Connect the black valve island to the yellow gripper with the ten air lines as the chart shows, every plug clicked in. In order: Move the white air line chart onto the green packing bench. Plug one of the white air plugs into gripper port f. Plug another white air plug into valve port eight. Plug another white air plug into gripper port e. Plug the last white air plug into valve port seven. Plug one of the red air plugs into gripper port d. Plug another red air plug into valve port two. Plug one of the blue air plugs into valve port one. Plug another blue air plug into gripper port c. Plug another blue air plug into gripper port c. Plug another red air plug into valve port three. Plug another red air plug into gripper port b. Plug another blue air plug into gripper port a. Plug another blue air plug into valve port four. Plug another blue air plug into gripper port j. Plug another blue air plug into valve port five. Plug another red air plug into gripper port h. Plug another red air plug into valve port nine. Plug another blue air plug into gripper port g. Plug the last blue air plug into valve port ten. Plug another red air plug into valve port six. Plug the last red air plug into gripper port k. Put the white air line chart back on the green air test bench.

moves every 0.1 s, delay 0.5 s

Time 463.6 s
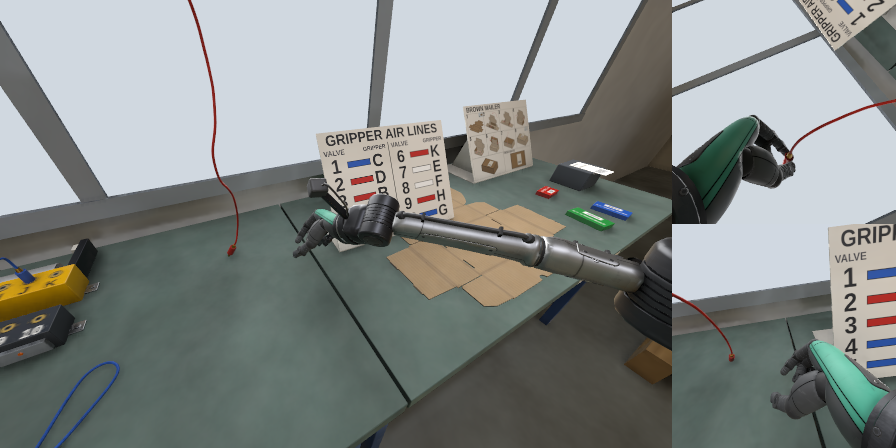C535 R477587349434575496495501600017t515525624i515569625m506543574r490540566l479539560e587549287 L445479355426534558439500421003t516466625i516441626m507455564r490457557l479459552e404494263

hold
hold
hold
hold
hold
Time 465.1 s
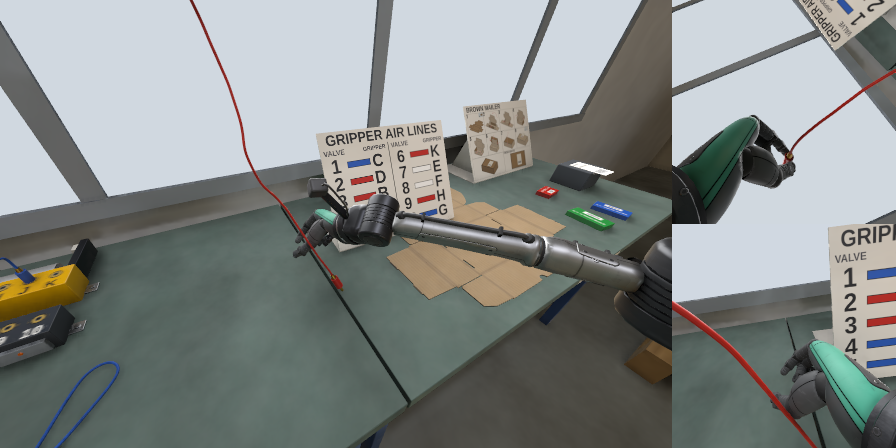C535 R477587349434575496495501600017t515525624i515569625m506543574r490540566l479539560e587549287 L445479355426534558439500421003t516466624i516441626m507455564r490457557l479459552e404494263

hold
hold
hold
hold
hold
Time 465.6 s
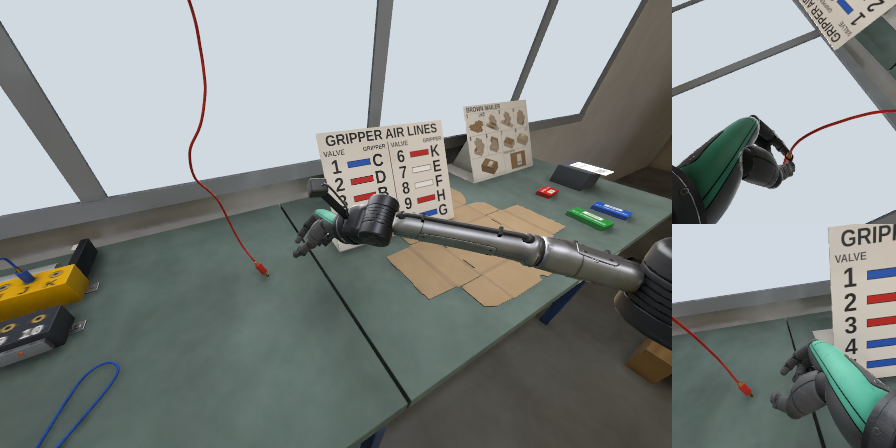C535 R477587349434575496495501600017t515525624i515569625m506543574r490540566l479539560e587549287 L445479355426534558439500421003t515466624i516441626m507455564r490457557l479459552e404494263

hold
hold
hold
hold
hold
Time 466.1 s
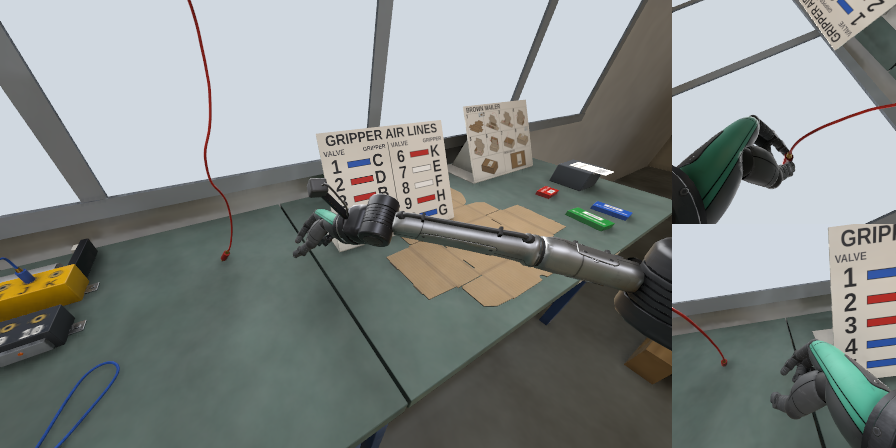C535 R477587349434575496495501600017t515525624i515569625m506543574r490540566l479539560e587549287 L445479355426534558439500421003t515466624i516441626m507455564r490457557l479459552e404494263

hold
hold
hold
hold
hold
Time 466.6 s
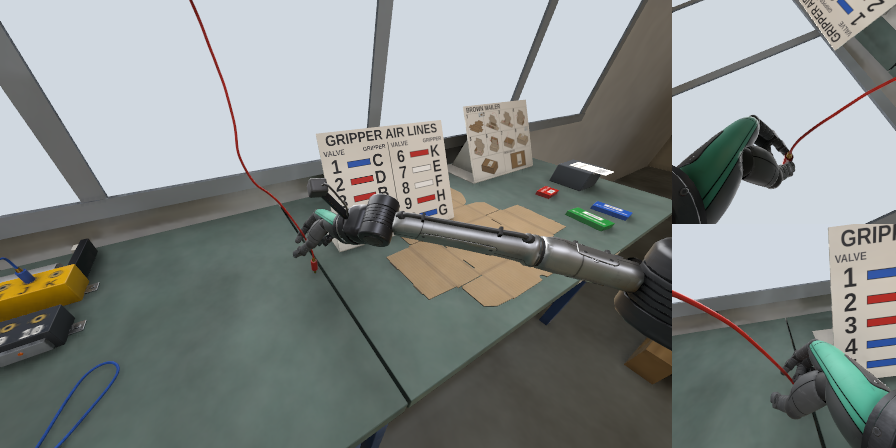C535 R477587349434575496495501600017t515525624i515569625m506543574r490540566l479539560e587549287 L445479355426534558439500421003t515466624i516441626m507455564r490457557l479459552e404494263

hold
hold
hold
hold
hold
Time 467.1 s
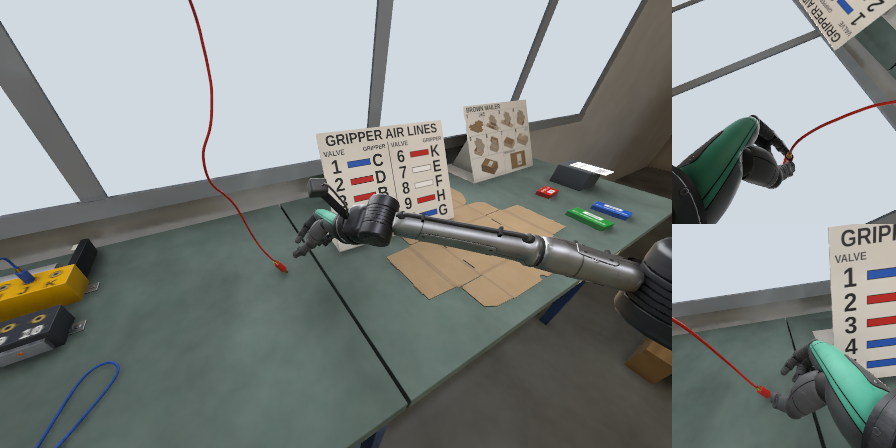C535 R477587349434575496495501600017t515525624i515569625m506543574r490540566l479539560e587549287 L445479355426534558439500421003t515466624i516441626m507455564r490457557l479459552e404494263

hold
hold
hold
hold
hold
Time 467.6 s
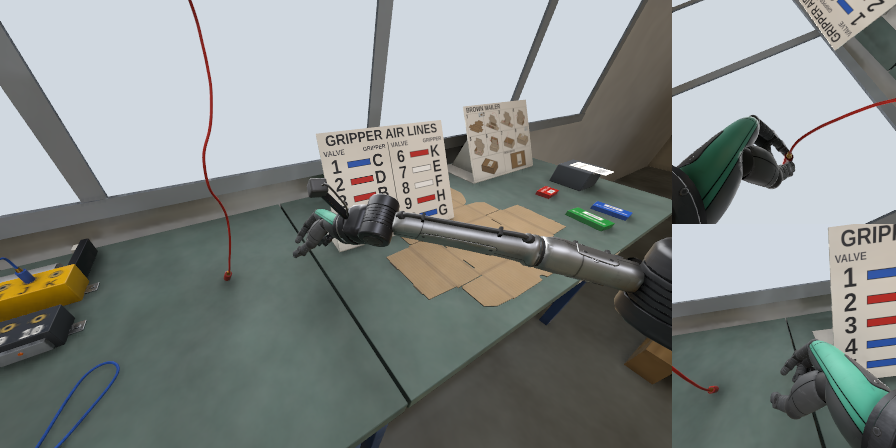C535 R477587349434575496495501600017t515525624i515569625m506543574r490540566l479539560e587549287 L445479355426534558439500421003t515466624i516441626m507455564r490457557l479459552e404494263

hold
hold
hold
hold
hold
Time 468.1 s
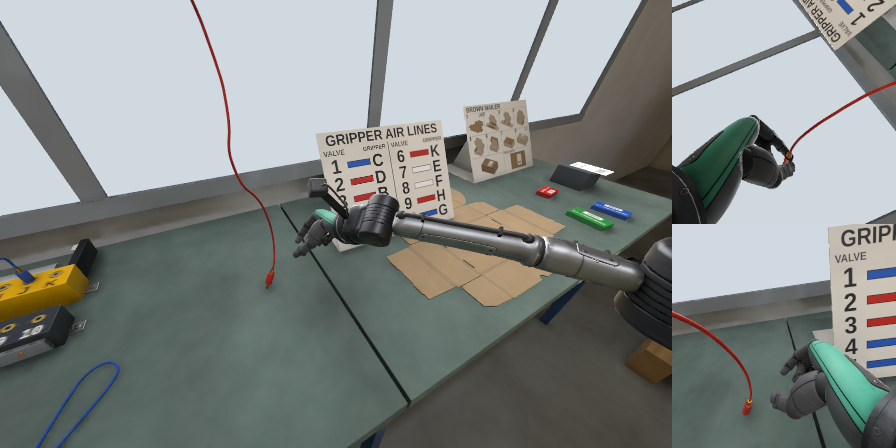C535 R477587349434575496495501600017t515525624i515569625m506543574r490540566l479539560e587549287 L445479355426534558439500421003t515466624i516441626m507455564r490457557l479459552e404494263

hold
hold
hold
hold
hold
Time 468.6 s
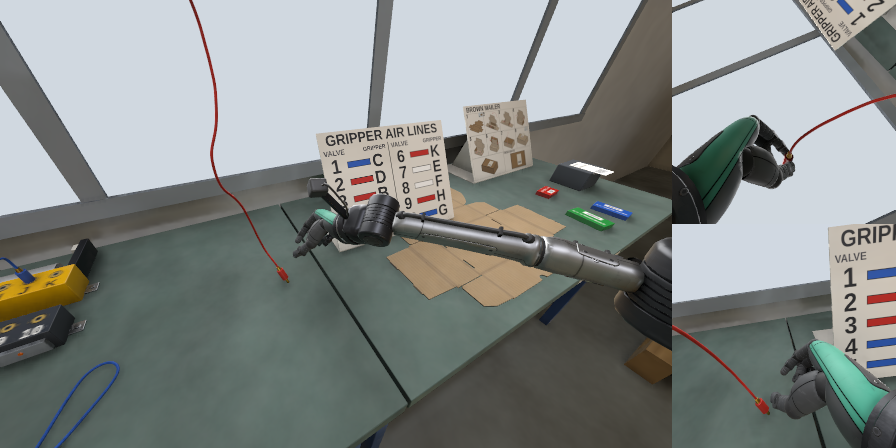C535 R477587349434575496495501600017t515525624i515569625m506543574r490540566l479539560e587549287 L445479355426534558439500421003t515466624i516441626m507455564r490457557l479459552e404494263

hold
hold
hold
hold
hold
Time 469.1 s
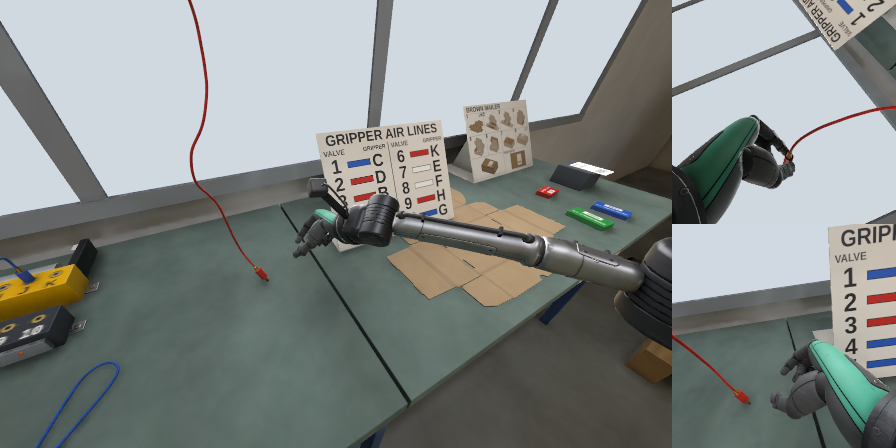C535 R477587349434575496495501600017t515525624i515569625m506543574r490540566l479539560e587549287 L445479355426534558439500421003t515466624i516441626m507455564r490457557l479459552e404494263

hold
hold
hold
hold
hold
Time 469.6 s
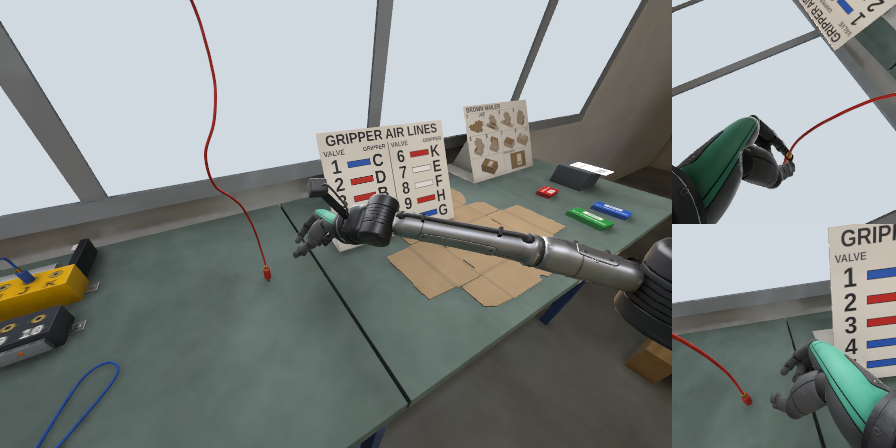C535 R477587349434575496495501600017t515525624i515569625m506543574r490540566l479539560e587549287 L445479355426534558439500421003t515466624i516441626m507455564r490457557l479459552e404494263

hold
hold
hold
hold
hold
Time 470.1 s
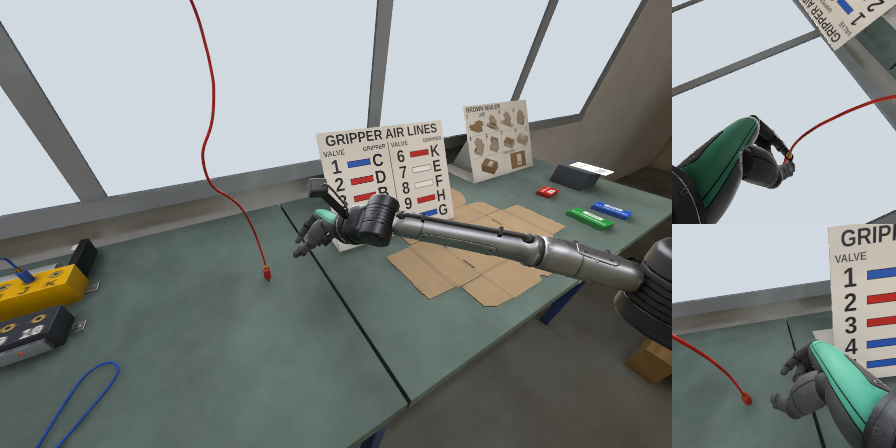C535 R477587349434575496495501600017t515525624i515569625m506543574r490540566l479539560e587549287 L445479355426534558439500421003t515466624i516441626m507455564r490457557l479459552e404494263

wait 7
R494509494t500497500i500503500
R487519489501500501500
R481526485501500502500e490517502
R478526485
R475519490
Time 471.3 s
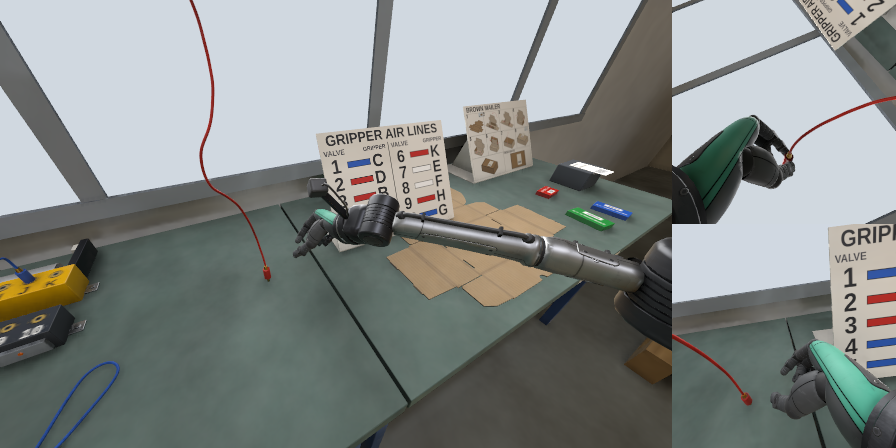C535 R477587349434575496495501600017t515525624i515569625m506543574r490540566l479539560e587549287 L445479355426534558439500421003t515466624i516441626m507455564r490457557l479459552e404494263

R475509496
R478503499
R484502499
R491500500
hold
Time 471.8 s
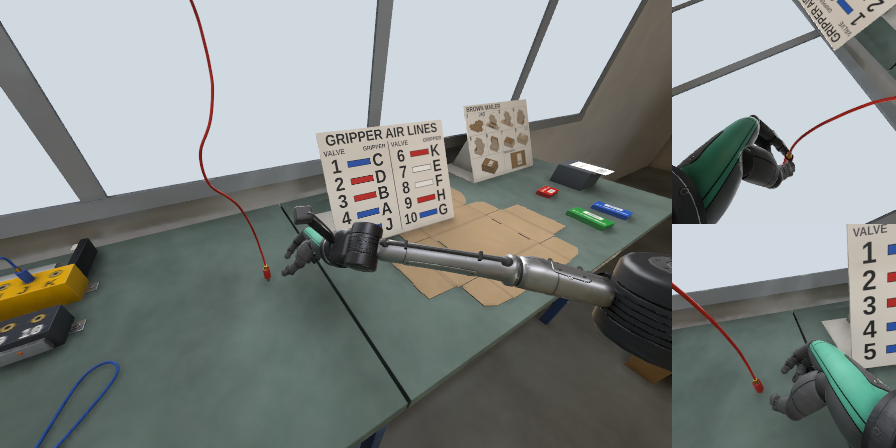C535 R469598343432574497495500600021t515522624i515572625m506543574r490540566l479539560e581557289 L445479355426534558439499421003t515466624i516441626m507455564r490457557l479459552e404494263

hold
hold
hold
hold
R501500500t500503500i500497500
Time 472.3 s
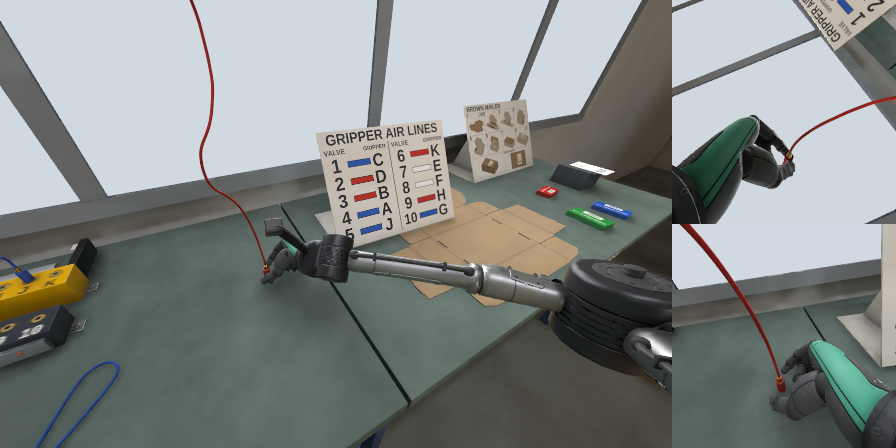C535 R460599343432573497495500600021t515522624i515572625m506543574r490540566l479539560e574559290 L445479355426534558439500421003t515466624i516441626m507455564r490457557l479459552e404494263

R501500501t500505500i500495500
Rt500505500
R500500501t500504500i500495500
Rt500504500i500495500
Ri500495500
Rt500504500i500495500
Rt500504500i501495500
Rt500504500i501495500
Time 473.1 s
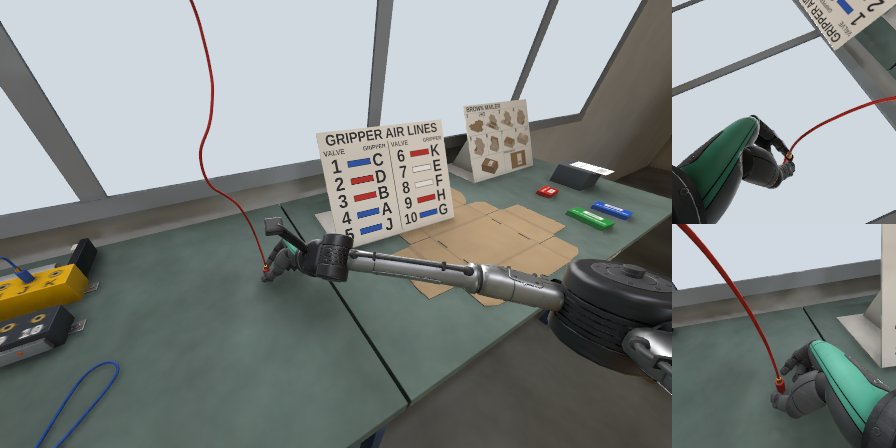C535 R460599343432573497495500600014t515526624i515568625m506543574r490540566l479539560e574559290 L445479355426534558439500421003t515466624i516441626m507455564r490457557l479459552e404494263

Rt500504500i501495500
Rt500501500i500498500
Rt500506498i500493497m500500499r500500499l500500499
Rt501512496i502488495m500500497r500500497l500500497
Rt501516494i502485494l501500497
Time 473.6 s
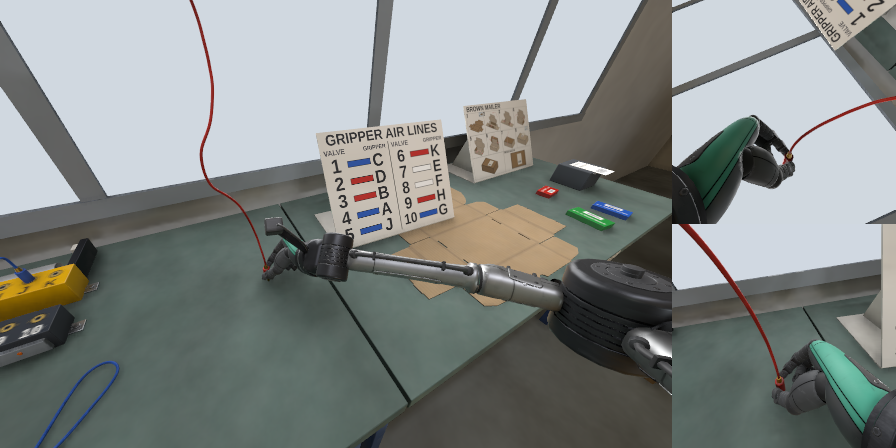C535 R460599343432573497495500600005t515532624i516561626m506543574r490540566l479539560e574559290 L445479355426534558439500421003t515466624i516441626m507455564r490457557l479459552e404494263

Ri502487495m500500497r500500497
Ri502486495m500500497r500500497l501501497
Rt502515495m500500497
Rm500500497r500500497l500500498
Rm500500497r500500497l500500498
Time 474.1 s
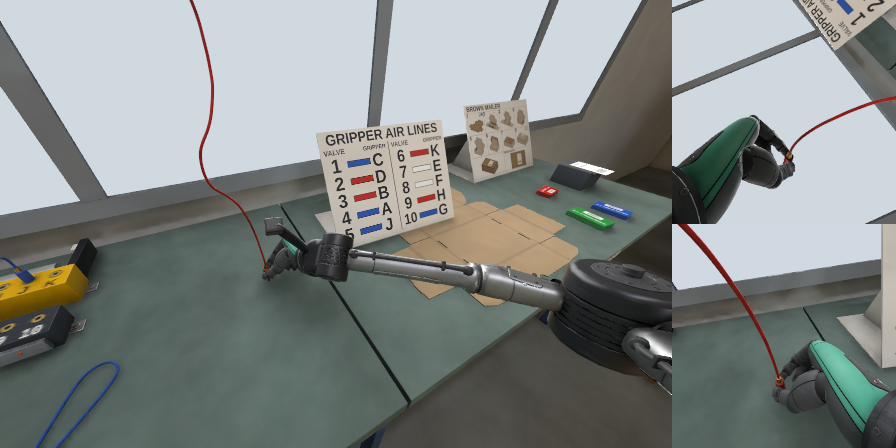C535 R460599343432573497495500600003t515533624i516558625m506544572r490540564l479539558e574559290 L445479355426534558439500421003t515466624i516441626m507455564r490457557l479459552e404494263

hold
Rm500500497r500501497l500501498
hold
Rm500500497l500501498
R500496499m500501498r499501499 L500504499499499498500
R500491499 L500512498497498495500
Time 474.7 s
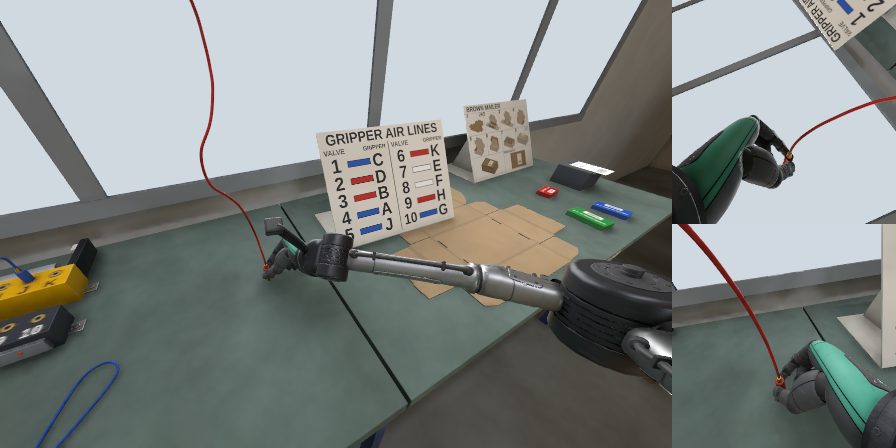C535 R460599343432573497495500600002t515534624i516558625m506544567r490540559l479540554e574559290 L445479355426534558439500421003t515466624i516441626m507455564r490457557l479459552e404494263

R501483499e502488502 L501525497494496489500
R502475499500500499500m500500499r500502499l500501500e503483503 L502539496492494484500
R504468498e505482502 L501548496490492480500
R507465498e508482501 L498554496488492477500t500492498
R509463498e509480500 L495556495488491476500t500491497i502509497
R509464497500500499500 L494557495488491477500t500489497i502511497
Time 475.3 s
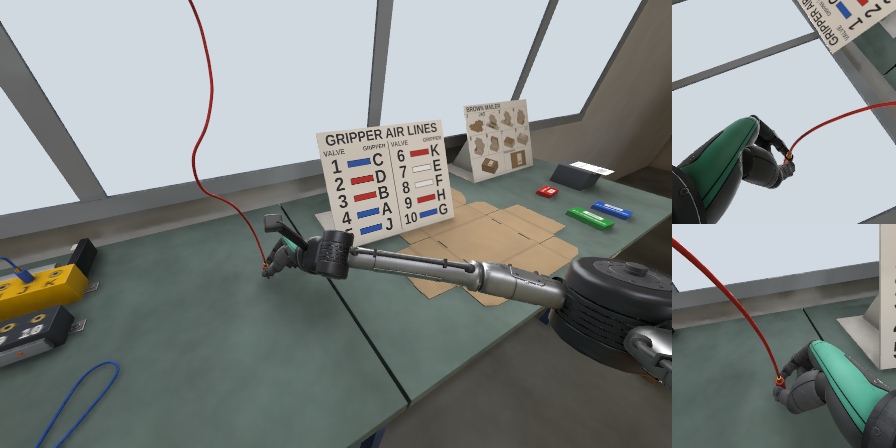C535 R460596343432573497495499600003t515534624i516558625m506545563r490542556l478541551e575557291 L445485355427543554441501419003t515466624i516441626m507455564r490457557l479459552e404496264

R510463497 L494557495488491477500t501488496i502512496m500500499r499500499l500499499
R510464497500500499500 L495557496488491476500t502486496i502514496e482525497
R512465497 L496555495488491476500t502488496i502512496e481524493
R513465496500500499500 L497551494488492476500t502490497i502510497r500499499e483525494
R514465497500500499500 L500539491490492475500t502488496i501512496e483523491
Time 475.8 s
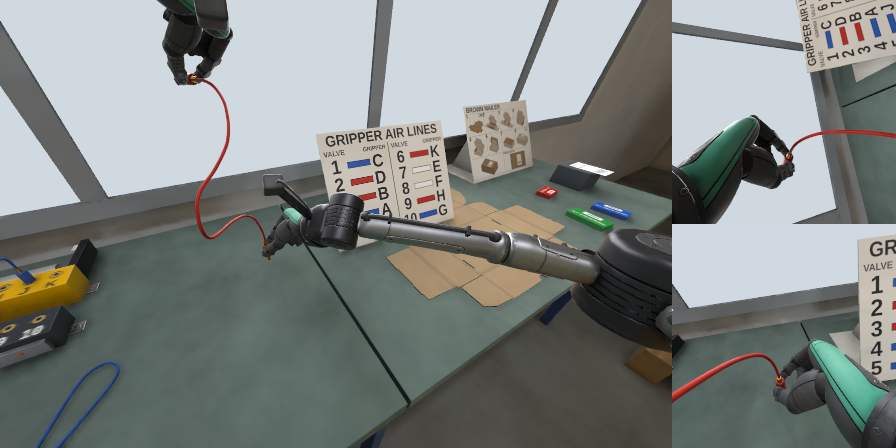C535 R464578342433574498496499600003t515534624i516558625m506545563r490543556l478542551e579547291 L444515351445578531456505410003t514466624i516441626m507455564r490457557l479459552e397506266

R513467496499499498500 L504526488492491474500t502486495i501514495e484520489
R514470496 L508513486494490473500t502488496i501512496e485516487
R515474496500500499500 L511505484494490473500t502490497i502510497e485512484
R517481494500500498500 L512501483495490473500t502491497i501509497
R521488493 L512500484496490473500t502489497i501510497
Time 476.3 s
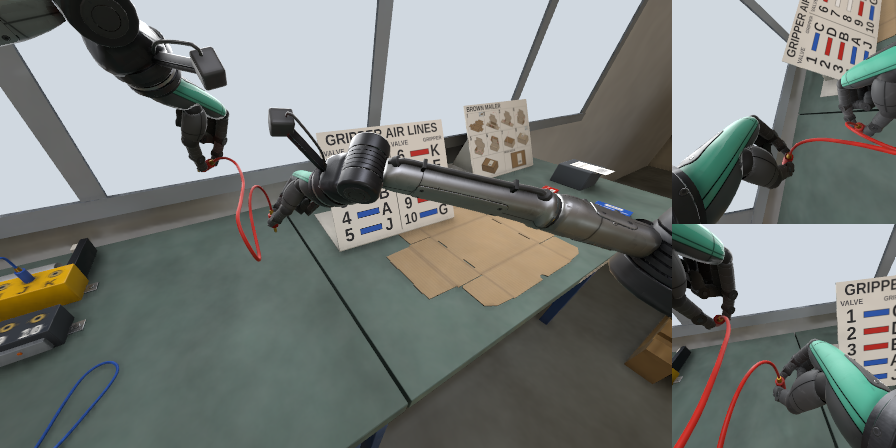C536 R471559340435576498496499600003t515534624i516558625m506545563r490543556l478542551e584538290 L444544347483598506472501404003t514465624i517441626m507455563r490457556l478458551e387519263

R523494492500500498500 L511500486497491473500t502491497i501509497
R524498491500500498500 L509501488498491474500r500500501
R520499493499500498500e516497489 L506501491499493479500t502489497i502510497
R514500495 L504501494500495486500t502487496i502512496
R507500497500499499500 L502501497500497492500t502491498i501508498
